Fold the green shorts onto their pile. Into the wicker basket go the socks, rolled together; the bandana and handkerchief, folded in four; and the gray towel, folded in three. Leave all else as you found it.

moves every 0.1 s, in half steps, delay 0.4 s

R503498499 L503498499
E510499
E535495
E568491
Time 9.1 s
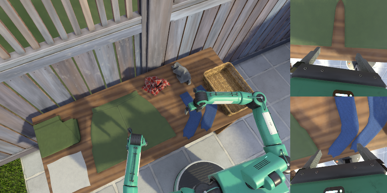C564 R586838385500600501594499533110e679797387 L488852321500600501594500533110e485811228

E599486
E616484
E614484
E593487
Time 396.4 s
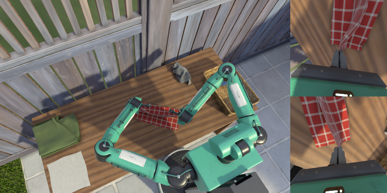C564 R565852382501595531521469593002e629761420 L487853402502595531477531408001e449775303

R510478547486500502500 L510476547487498512500
R510482552485502504500 L511480550487498509500
R511488555485500504500 L512486551487500509500
R512492553485500504500 L512490551487500509500
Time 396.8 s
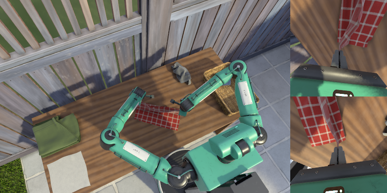C564 R566846392501598520522480596002e644759422 L488847412494597521477519405001e456770317

R511492550487500504500 L512490548487500509500
R509494545487500504500 L509490545487500507500
R508494533490500502500 L506492532492500507500
R505496521495500502500 L504494520496500504500
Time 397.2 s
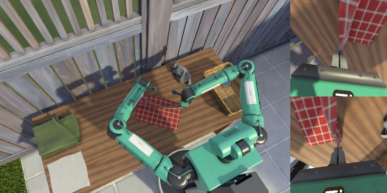C564 R568844404499600509523492597002e656762423 L491844423487599511476508403001e465769331

R501496507
Re494496499
L501498498
L501498498
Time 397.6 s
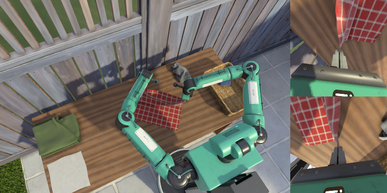C564 R570843412496600501523500597002e662764423 L492843431483598504476500403001e474769340

hold
hold
L499498497
R499498497 L497498496e504500504
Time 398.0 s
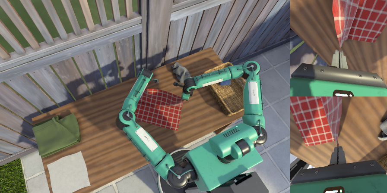C564 R570843412496600501523500597002e662763423 L492843431483598504476500403001e474769341

Le506496505
R499498497
hold
hold
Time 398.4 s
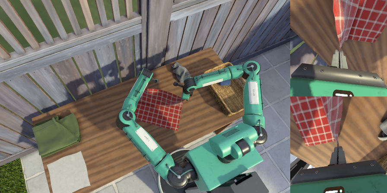C564 R570843412496600501523500597002e662763423 L492843431483598504476500403001e474769341

R500498491 L500498491
R498498486503500499500 L499500484503498499500
R496496476505500498500 L496502473505498498500
R496494467508500497500 L494502463506500496500
R495494462508500497500 L492504458508500497500
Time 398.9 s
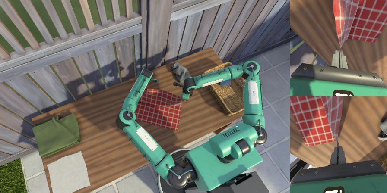C564 R570843412496600501523500597002e662763423 L492843431483598504476500403001e474768340

R494498459509500496500 L493504456511498496500
R494502459511500496500 L495506457511500496500
R495504457513500497500 L494506459511500496500
R495506457513500497500 L494506459513500497500
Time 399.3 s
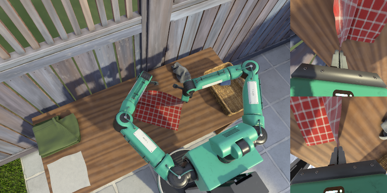C564 R569842408497600505523496597002e659762423 L491844426484598507477504403001e470768336

R494506459513500497500 L496506460513500497500
R496508460513500497500e450488493 L495508462513500497500e473502455
R495512462513500497500 L494510463513500497500
R495516462513500497500 L496514464513500497500
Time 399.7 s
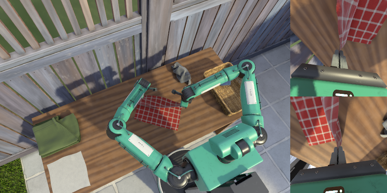C564 R567843398500599514523487596002e649759422 L489846416486598516477513403001e459768323

R496518462513500497500 L496518464513500497500
R496518462513500497500 L495518466513500497500
R496520462511500496500 L496518467513500497500
R497522465511500496500 L496520467513500497500
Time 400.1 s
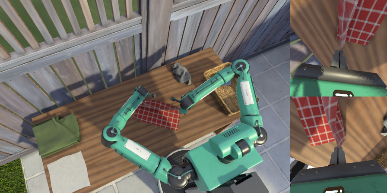C564 R566845390502597523522477595002e638757421 L488848408488596526478523405001e454769313

R498524468513500497500 L497522470513500497500
R497528470513500497500 L496522471511500496500
R496528471513500497500 L497524474511500496500
R499530470513500497500 L497526474513500497500
